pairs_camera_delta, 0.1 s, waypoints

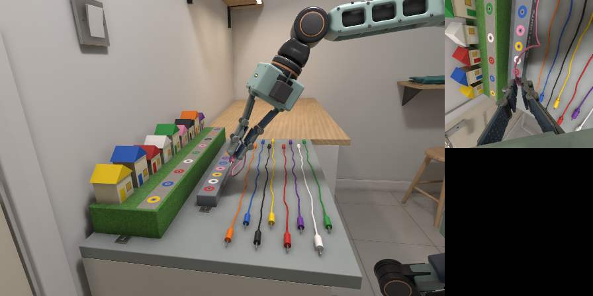R 34 1 577, -49 85 20, 85 41 34, 10. Base. Camera 303, -5 -95 -31

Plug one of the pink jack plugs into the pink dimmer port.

position x=+6 y=-16 z=+23 rotation rx=+10.6 ry=-8.6 rz=+3.4 grip=-10 | base forward=+0 left=+0 turn_left=+0.0
